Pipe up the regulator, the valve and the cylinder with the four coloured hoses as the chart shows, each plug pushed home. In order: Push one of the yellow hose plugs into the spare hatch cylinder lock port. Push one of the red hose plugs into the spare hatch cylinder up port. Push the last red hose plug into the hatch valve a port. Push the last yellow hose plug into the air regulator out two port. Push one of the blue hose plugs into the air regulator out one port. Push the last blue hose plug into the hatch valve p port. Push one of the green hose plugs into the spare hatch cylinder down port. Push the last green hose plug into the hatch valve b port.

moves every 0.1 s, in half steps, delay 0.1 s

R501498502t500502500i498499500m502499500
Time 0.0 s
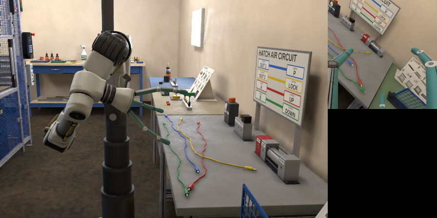C513 R506561503589536528533491406175t500404700i583548700m417548700e401593538

Rt500506500i493496501m507496501
Rt500524505i477487506m523487506
Rt500528506i476486506m524486506
Rt500528505i475486505m525486505
Rt500528502i475486502m525486502
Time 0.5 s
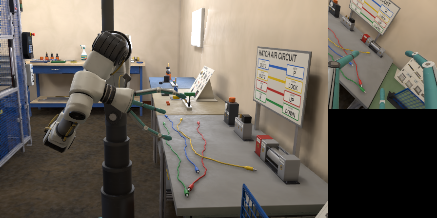C513 R506561503589536528533491406127t500430705i560535705m440535705e401593538

Rt500528501i475486501m525486501
Rt500528499i480488499m520488499
Rt500528497i486492498m514492498
Rt500527495i491495497m509495497
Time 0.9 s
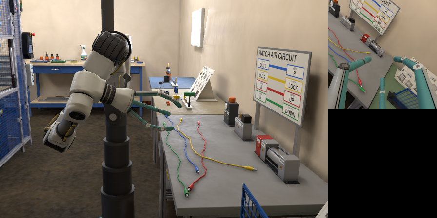C513 R506561503589536528533491406059t500466706i532519706m468519706e401593538

Rt500527493i493496496m507496496
Rt500526491i493496496m507496496
Rt500525490i494496496m506496496
Rt500524488
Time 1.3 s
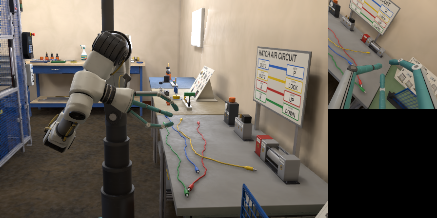C513 R506561503589536528533491406022t500501696i522513701m478513701e401593538

Rt500523487
Rt500522485
Rt500521484
R501498504t500519483
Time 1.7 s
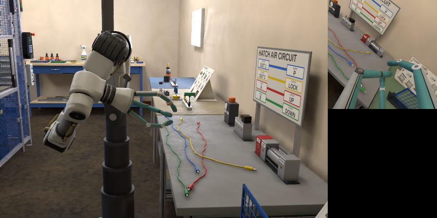C513 R506561503589536528533491406038t500532679i519511699m481511699e401593538

R504498505t500517483
Rt500511485
Rt500506489
hold
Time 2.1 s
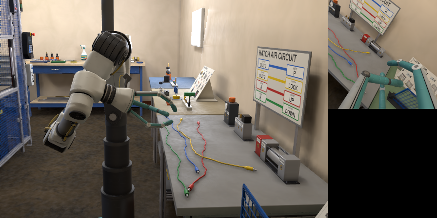C513 R506561504589536528533491406051t500552657i519511699m481511699e402593538

hold
B500501500
B497506500
B493516500
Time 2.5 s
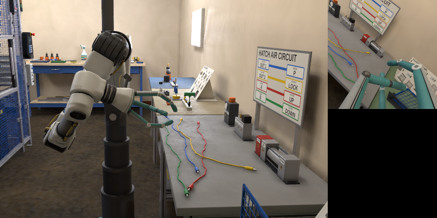C513 R506561504589536528533491406052t500553654i519511699m481511699e401593539

R498496507 B488528500
B484539500
B481548500
B478555500
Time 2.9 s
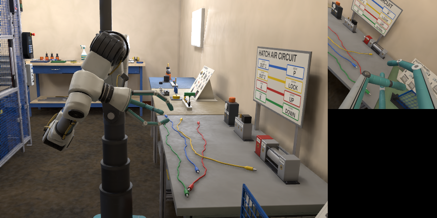C513 R502561516589536528533492406052t500553654i519511699m481511699e396593555

B475559500
B474562500
B474563500
B474561500
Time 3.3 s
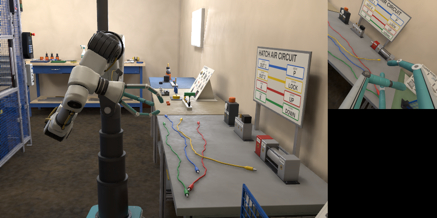C513 R492561543589536528533491406052t500553654i519511699m481511699e386593581

B476557500
B478552500
B481545500
B485536500
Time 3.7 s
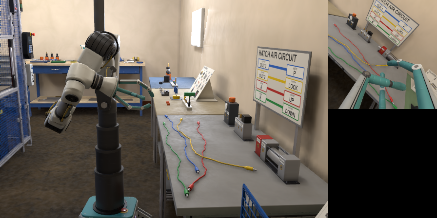C513 R484561567589536528533491406052t500553654i519511699m481511699e378593603

B490526500
B494515500
hold
hold
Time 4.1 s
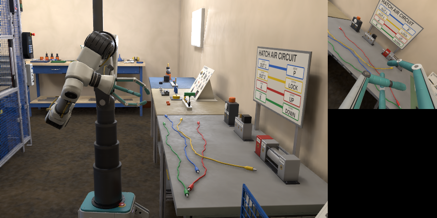C513 R480560577589536528533491406052t500553654i519511699m481511699e376593610

hold
hold
hold
hold
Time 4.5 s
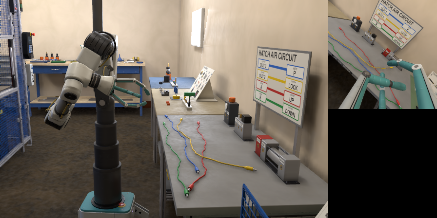C513 R480561574589536528533492406052t500553654i519511699m481511699e376593610

hold
hold
hold
hold
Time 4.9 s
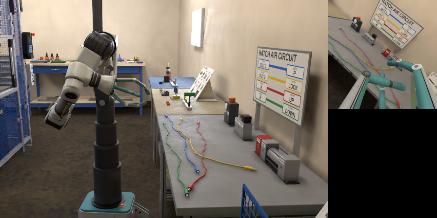C513 R480561576589536528533491406052t500553654i519511699m481511699e376593610

R504500507508502499500
R507502510519502500500
R513506515532504500500
R518508515540506500500
R520508517544508500500
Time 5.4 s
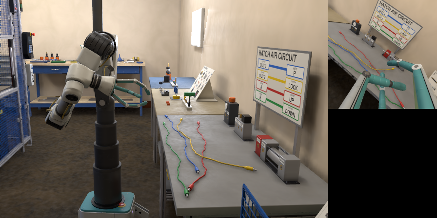C513 R482561577589533531532502405052t500553654i519511699m481511699e377594613

R520506517546508500500
R519504515546508500500
R521504512546508500500
R520502510546508500500
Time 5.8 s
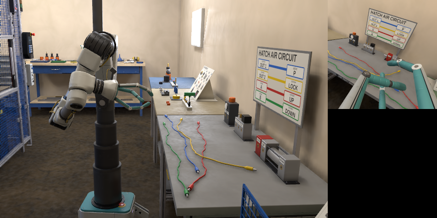C513 R485562579591524534527527408052t500553654i519511699m481511699e379595618

R521502508546508500500
R521500506546508498500
R522500503544508498500
R522500503546508498500
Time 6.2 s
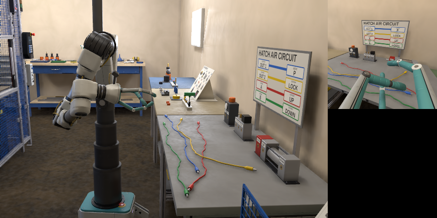C513 R488562580593514535524550417052t500553654i519511699m481511699e382597623

R523500501546508500500
R523500499546508498500
R524500496546508498500
R526500496546508498500
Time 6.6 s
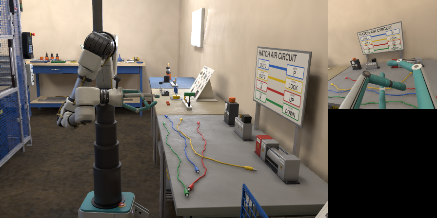C513 R492561580594504533521570432052t500553654i519511699m481511699e385598627

R525500494546508500500
R527500491546506498500
R526500489546506498500
R526500489546506498500
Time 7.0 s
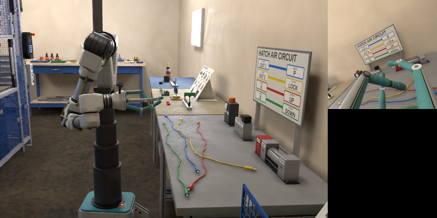C513 R497561578596494529520585451052t500553654i519511699m481511699e389600631

R525502488546508498500e529508524
R525502488546508498500e531508526
R527502485547508497500
R528504483547506497500
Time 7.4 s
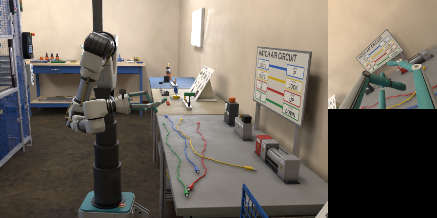C513 R501561575596486523520595475052t500553654i519511699m481511699e393601635

R527504481547506497500
R527506481546506498500
R527506481545506496500
R527508481545506496500
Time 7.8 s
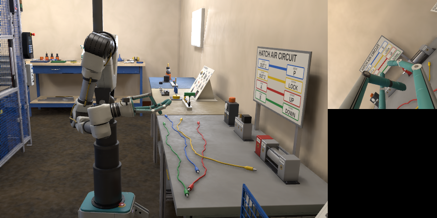C513 R505561571597479515521598500052t500553654i519511699m481511699e397602638

R529508478545506496500
R529510478546506498500
R529510478545506496500
R529512478545506496500e513502508
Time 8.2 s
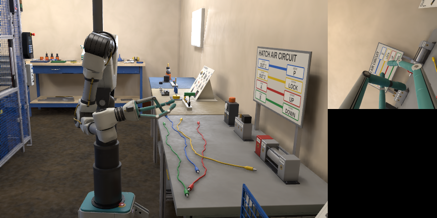C513 R510563567596474506524594525052t500553654i519511699m481511699e401602641

R531514478547504495500e503500501
R531516478547504497500e499500498
R531518478547504497500e494500494
R532518477547506495500e493500492
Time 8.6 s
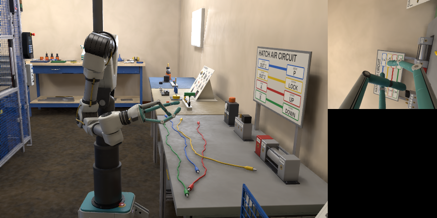C513 R515565562596471496527583548052t500553654i519511699m481511699e402602642

R532520477547506495500
R532522477547506495500
R533522479545504496500
R536524480545504496500
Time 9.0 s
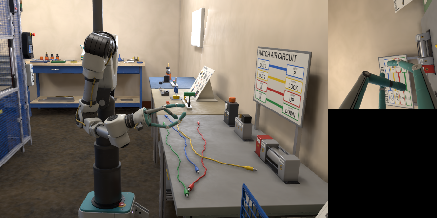C513 R520569557594471485531567568052t500553654i519511699m481511699e403602642

R536524480545504496500e512504492
R536524480545504496500e501504485
R534524483543504497500e500504481
R524518488531504498500e500502487
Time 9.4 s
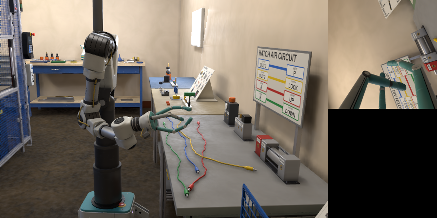C513 R526573553593473476534546582052t500553654i519511699m481511699e404603640

hold
R504502499506502500500
hold
R499498503
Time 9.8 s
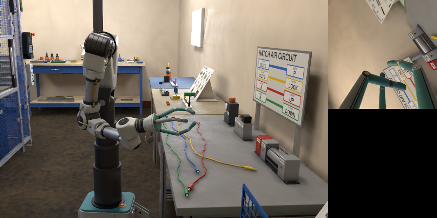C513 R529575551593475472536537586052t500553654i519511699m481511699e405603640

hold
hold
hold
R497496503
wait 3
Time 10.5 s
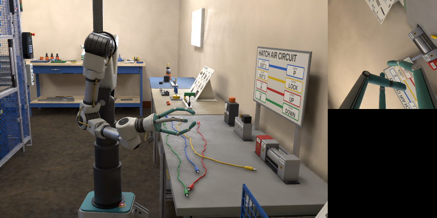C513 R529575551593475472536537586052t500553654i519511699m481511699e404603640

hold
R511508496514500498500
R526518489530502496500
R537528486542504495500
R540530487545504496500
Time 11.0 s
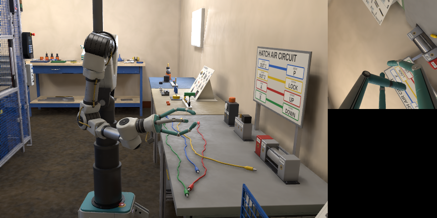C513 R531577550592477469536528589052t500553654i519511699m481511699e406603639

R541534489547504495500
R541532489547504495500
R543534490547504497500
R543534490546506498500
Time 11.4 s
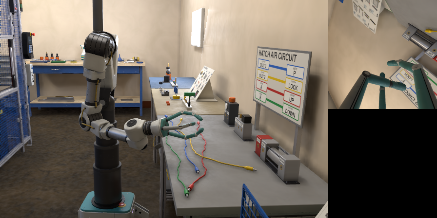C513 R538583547591483462539502592052t500553654i519511699m481511699e408604637

R544534494546506498500
R545534496547506497500
R547536497547506497500
R548536499546506498500
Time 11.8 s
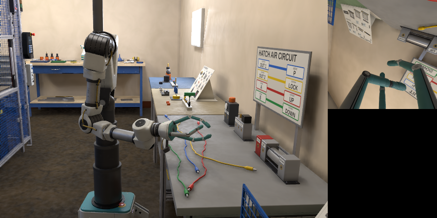C513 R546590545589492456541477588052t500553654i519511699m481511699e409605629

R546536500546506498500
R547534504546506500500
R548534505546506500500
R547534508546506500500
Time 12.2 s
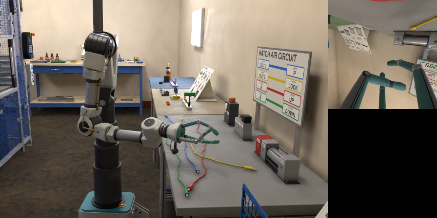C513 R554597544588503452544454578052t500553654i519511699m481511699e411605618

R547534510546508500500e532498441
R548532512547508502500e538498448
R550530513547508502500e545498456
R549530516546508504500
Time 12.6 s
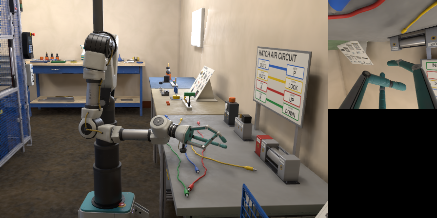C513 R562604545586515451546436561052t500553654i519511699m481511699e417605611

R550528518546510504500
R548526518546510504500
R547522521546512504500
R545520521544512507500
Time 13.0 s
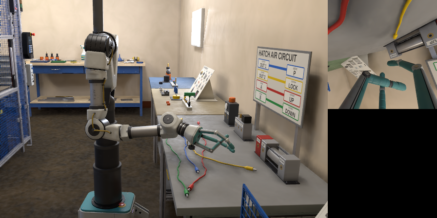C513 R570610547583529452550423540052t500553654i519511699m481511699e427605609

R545516523544514507500
R543514524545514509500
R542510524543516509500
R538506526544516511500
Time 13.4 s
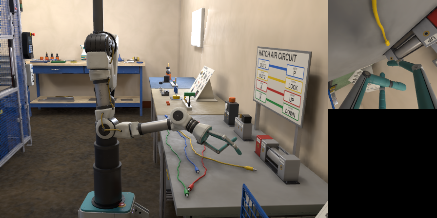C513 R577614551578544455555418515052t500553654i519511699m481511699e439604611

R535500524542518512500
R533496523542520512500
R528490522540520514500
R524486522539522517500
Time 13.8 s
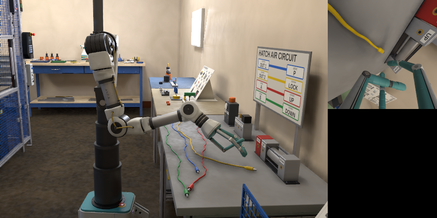C513 R583616555570558459560421489052t500553654i519511699m481511699e453601615

R519478519537522517500
R514480517533524517500
R505496515523516512500
R495520512
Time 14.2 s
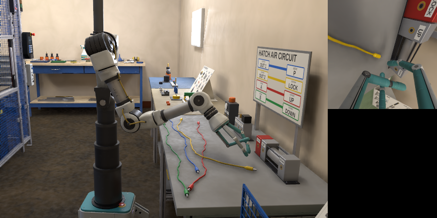C513 R586615558560572465563431466052t500553654i519511699m481511699e467596619

R488536508503504503500
R487540506
R492528507
hold
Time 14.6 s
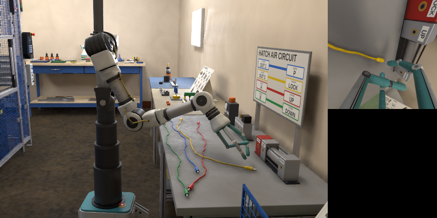C513 R584620559557574465564433462052t500553654i519511699m481511699e465597620

hold
hold
R504518501
R508536499
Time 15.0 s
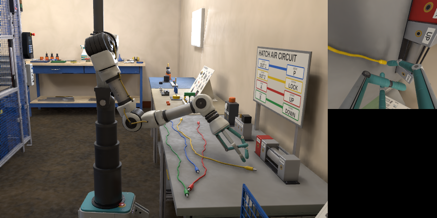C513 R584622559557574465564433462052t500553654i519511699m481511699e464597620

R510548499
R506544500
R501528502
hold
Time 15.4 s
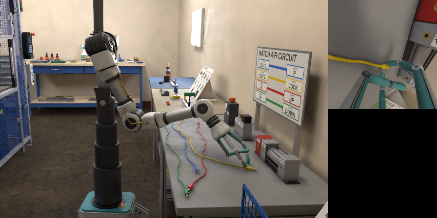C513 R586629559557574465564433462052t500553654i519511699m481511699e464598620

hold
hold
R498498501
hold
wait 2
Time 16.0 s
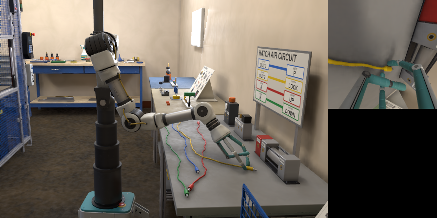C513 R586631559557574465564433462052t500553654i519511699m481511699e463598620

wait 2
Ri485492499m515492499
hold
Ri486492498m514492498
R498498501i492495498m508495498
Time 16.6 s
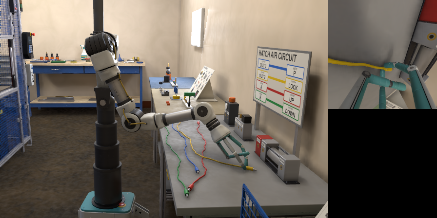C513 R586630559557574465564433462037t500553654i509505700m491505700e463598620

Ri486493496m514493496
Ri481491493m519491493
Ri479491492m521491492
Ri476491490m524492490
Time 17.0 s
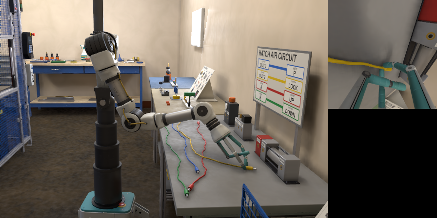C513 R586630558558574465564433462034t500553654i508502700m492502700e463598620

Ri475493489m525493489
Ri474495489m526495489
Ri473497489m527497489
Ri472498489m528499489
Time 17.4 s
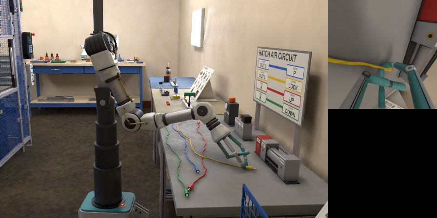C513 R586630558558574465564433462034t500553654i508502700m492502700e463598620

hold
hold
R501476508501498502500
R502452518501494502500
R502428537504482507500
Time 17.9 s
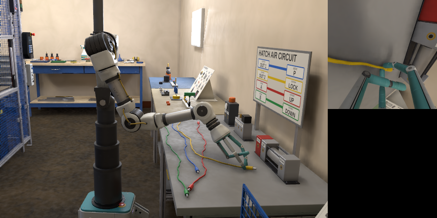C513 R586629559557575466564433462034t500553654i508504700m492504700e464597620

R497424556506470511500
R493436570507462517500
R490456581508456518500
R488472588507456521500
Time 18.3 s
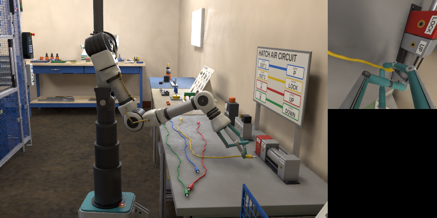C513 R586619568557579477574439471034t500553654i508504700m492504700e467596618

R489482590505454522500
R496492592505454522500
R508496590502454520500
R530502579502460518500
